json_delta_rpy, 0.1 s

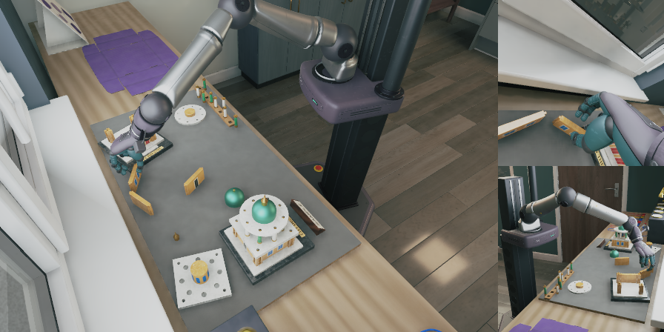R 758 158 75, 0 1 -100, 96 -28 0, 28, tips 15 26 124, 24 68 126, 6 68 126, -10 40 66, -21 39 59. Base. Camera 603 901 798, -18 -66 -73, -96 27 -1

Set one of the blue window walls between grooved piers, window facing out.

{"arm": {"position": {"x": 0.2, "y": 0.4, "z": -7.1}, "grip": 0.17}}
